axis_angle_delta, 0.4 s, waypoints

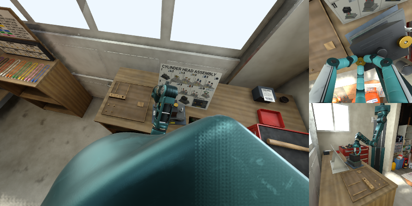R 344 -297 1031, 0 0 -100, -99 17 0, 19, tips 0 -18 151, 16 9 152, -15 9 152. Base. Head -39 61. Camera 82 -41 1710, 37 -30 -88, -63 -77 0

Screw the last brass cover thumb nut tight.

position: -0.2 0.0 0.1; rotation: -0.01 0.01 -1.00 22.8; gripper: 1.6; thumb: 0.0 2.7 -1.5; index: -3.3 -1.9 -2.6; middle: 3.3 -1.9 -2.6
base: 0.0 0.0 0.0
